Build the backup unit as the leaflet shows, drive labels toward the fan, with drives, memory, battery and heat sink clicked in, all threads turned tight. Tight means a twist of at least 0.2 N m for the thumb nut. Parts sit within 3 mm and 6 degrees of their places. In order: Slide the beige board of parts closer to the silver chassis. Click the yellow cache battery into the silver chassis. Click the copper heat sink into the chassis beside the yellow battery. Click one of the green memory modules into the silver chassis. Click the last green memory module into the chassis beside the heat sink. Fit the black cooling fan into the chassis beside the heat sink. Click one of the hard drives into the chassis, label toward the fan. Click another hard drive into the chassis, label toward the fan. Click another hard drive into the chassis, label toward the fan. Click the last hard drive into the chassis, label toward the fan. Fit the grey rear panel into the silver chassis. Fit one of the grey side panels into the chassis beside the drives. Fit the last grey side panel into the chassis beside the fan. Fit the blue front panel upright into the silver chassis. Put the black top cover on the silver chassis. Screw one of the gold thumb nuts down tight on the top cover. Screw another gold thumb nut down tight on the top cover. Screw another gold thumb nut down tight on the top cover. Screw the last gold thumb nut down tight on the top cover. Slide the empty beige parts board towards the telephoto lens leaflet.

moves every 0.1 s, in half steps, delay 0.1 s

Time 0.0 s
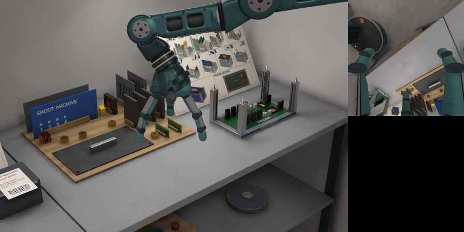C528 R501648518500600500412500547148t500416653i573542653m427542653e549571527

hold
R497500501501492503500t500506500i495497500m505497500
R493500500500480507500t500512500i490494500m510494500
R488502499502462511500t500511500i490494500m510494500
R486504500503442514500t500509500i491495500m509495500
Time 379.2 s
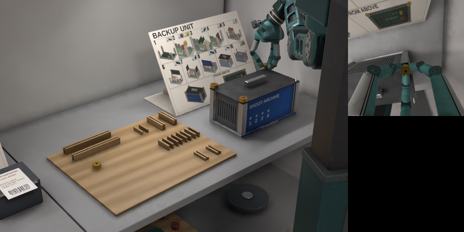C528 R582668669500600500600500494020t500481651i515509651m484509651e596627604

R498500499500612500500i482491490m518491490
R497498501502618501500t500509496i486493493m514493493
R497498501500620500500t500503499i495498498m505498498
R497498501503604499500t500499500i501500500m499500500
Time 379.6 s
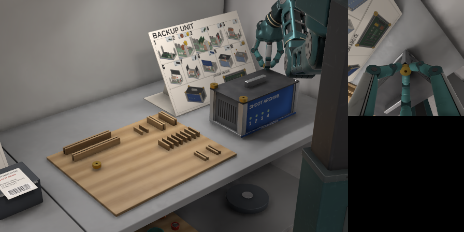C528 R582668669500600499573499432020t500481650i515509651m484509651e594640598

R497500501501526498500t500499500m499501500
R499500502501442498500
R502500501498392499500i499499499
R502500501500382500500t500496502i501501501m500500501
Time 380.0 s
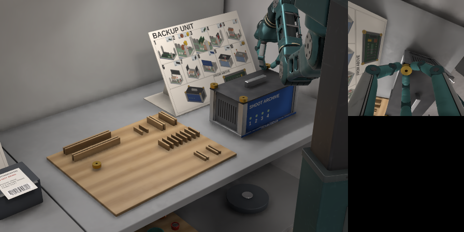C528 R582668668500600500555499417024t500480651i518510652m483510651e592643597

R502500501499380502500t500502500i494497498m506497498
R499500502501396503500t500509496i486492493m514492493
R499498502501474503500t500516493i480488488m520488488
R499498502500560500500t500513494
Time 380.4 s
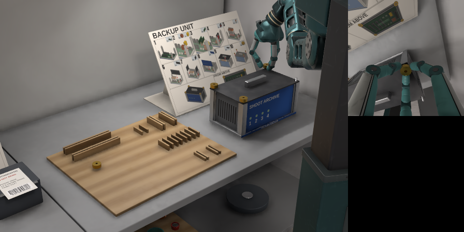C528 R582668669501600500598499482022t500480651i516509651m484509651e596630603

R497498501500608500500
R497498501503620499500t500509496i487492493m514492492
R497498501503620499500t500503499i495497498m505497498
R497498501502604501500t500499500i501500500m499500500
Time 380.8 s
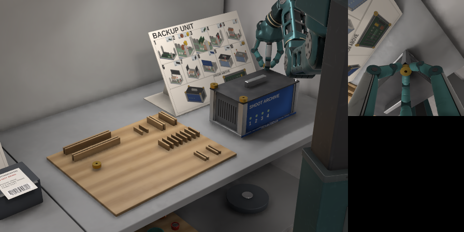C528 R582668669500600499573499431020t500481651i515509651m484509651e594640598

R499498502500528500500t500499500m499501500
R499498502501442498500
R502500501501392498500
R502500501500382500500t500499502i501501501m500500501
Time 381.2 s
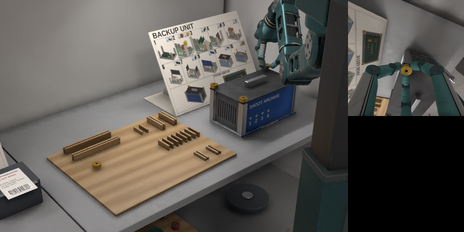C528 R582668669500600500555500417024t500480651i518510652m483510651e592643597

R502500501500382500500t500500501i497498499m502499499
R500500500499396502500t500507497i489494495m511494495
R500500500499474502500t500513493i481489489m518489489
R500498500500560500500t500514493i481489489m520489489
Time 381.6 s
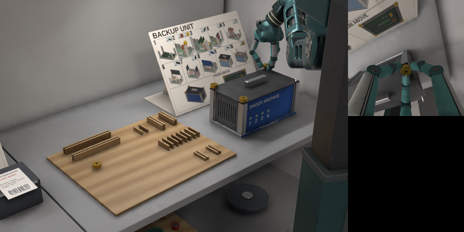C528 R582668669501600500598499482023t500480652i517510651m483510651e596630603

R500498500503608499500t500510495i485491491m516491491
R498498499502618501500t500506498i491495496m509495496
R499498502502620501500t500502499i497498499m503498499
R499498502500604500500t500499500i501500500m499500500
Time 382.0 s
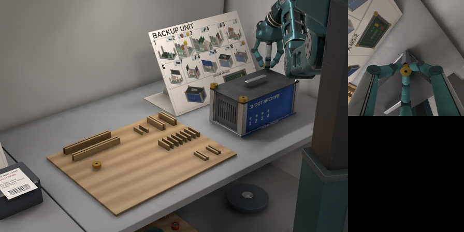C528 R582668669500600500573500431021t500481651i516509651m484509651e594641598

R497498501501526498500m499500500
R497500501501442498500m500500499
R502500501500392500500
R502500501500382500500t500499502i501501501m501500501
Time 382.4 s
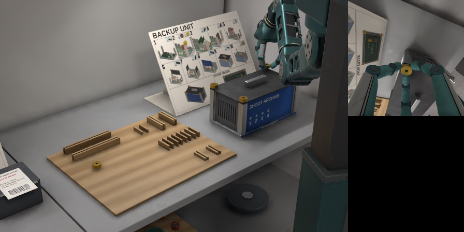C528 R582668669500600500563500422024t500480651i518510652m483510651e593641598

R502500501500380500500t500501500i497498499m502499500
R500500500499396502500t500507497i489494495m511494495
R500498500499474502500t500514493i481489489m518489489
R500498500500560500500t500514493i481489489m520489488
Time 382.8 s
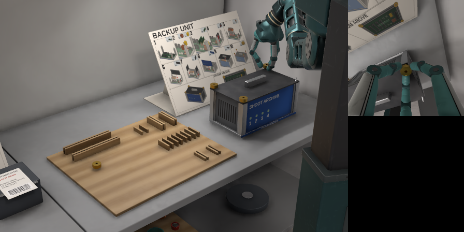C528 R582668669500600500599500486022t500481651i516509651m483510651e596630603

R498498499500608500500t500510495i486492492m516491491
R498498499502618501500t500506498i492495496m509495496
R498498499502620501500t500502499i497498499m503498499
R498498499501604498500t500499500i501500500m499500500
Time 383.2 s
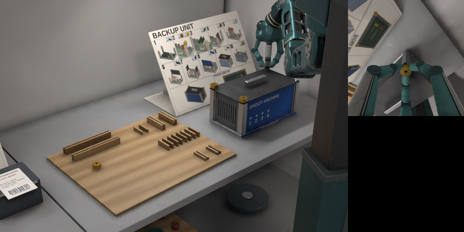C528 R582668669500600499573500431020t500482651i515509651m484509651e594640598

R497498501501526498500t500499500m499501500
R497498501501440498500
R502500501500392500500
R502500501500382500500t500497501i501501501m501500501
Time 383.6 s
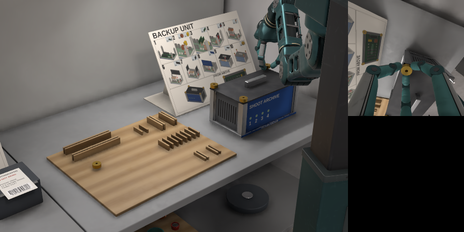C528 R582668669500600500564500423025t500480651i518511652m482510651e593641598

R502500501500382500500t500501500i497498499m503498499
R500500500499396502500t500508497i489494495m512493495
R500500500499474502500t500515493i481489489m519489489
R500500500500560500500t500514493i481489489m519489488
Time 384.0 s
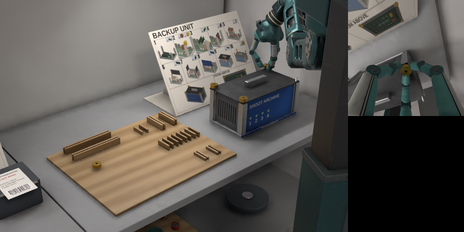C528 R582668669501600500598499482022t500481651i516509651m483510652e596630603

R500498500501608498500t500511495i485491492m515491491
R498498499502618501500t500508497i488493494m512493494
R498498499502620501500t500503499i496498498m504498498
R499498502502612501500t500499500i500500499m499500500
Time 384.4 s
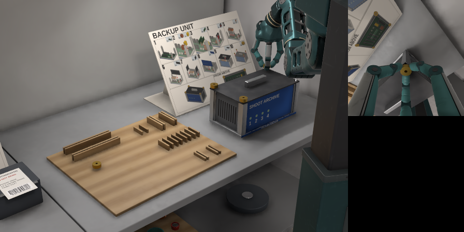C528 R582668669500600500565500424020t500481651i516509651m484509651e592643597

R499498502501572498500i501501500m499501500
R497498501501530498500t500499500
hold
hold
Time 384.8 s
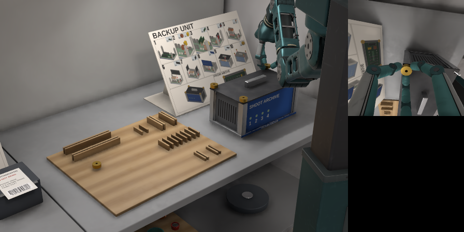C528 R582668669500600500527500404024t500480651i518510651m482510652e589645595

hold
Ri498499499
hold
R499502497
hold
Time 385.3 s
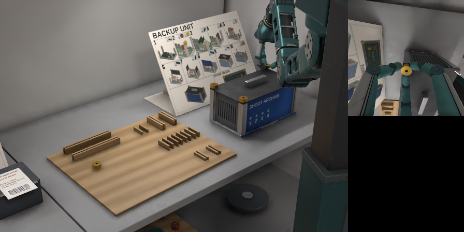C528 R582668669500600500527500404024t500480651i518510651m482510652e589645595

hold
Ri498499499
Rt500501500
R498500499500474500500t500501499
R498500499498430499500i498499499
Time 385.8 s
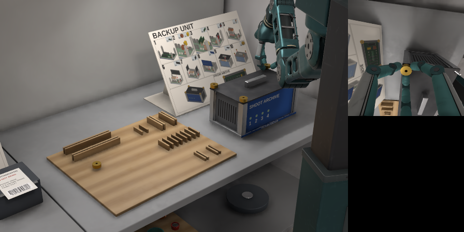C528 R582668668500600500533500406024t500480651i518510651m482510651e590645595

R500500500498396499500
R502500501499384502500i497498498
R501498503501382503500t500497501i501500500m499500500
R499498502501382503500t500503499i494496498m507496497
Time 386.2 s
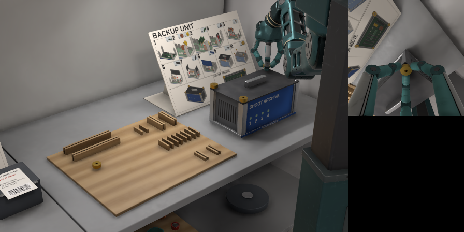C528 R582668668501600499584499446024t500480651i517510651m482510651e594639598

Rt500510496i486492493m515491492
R500498500502520501500t500515494i481489490m520489489
R499500502500590500500
R497500501500618500500t500509496i486492492m515492492
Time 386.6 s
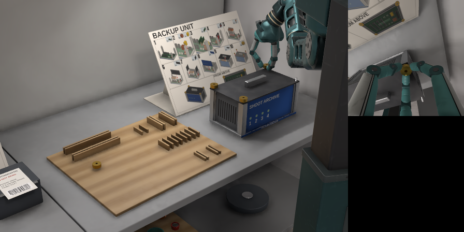C528 R582668668500600500590500457020t500482650i516509650m485509650e595636600

R498500499500620500500t500504498i493496497m507496497
R498500499501620498500t500499500i499500500m500500501
R499498502501570498500i501500500m499501500
R500500500501482498500
